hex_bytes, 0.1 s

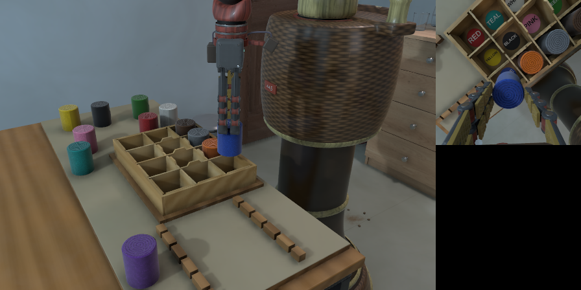R 25 319 752, 0 100 0, 10 0 99, 54. Base. Camera 1257, 0 45 89, 100 0 0

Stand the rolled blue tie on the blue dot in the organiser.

7FC801837800800800A00800800800
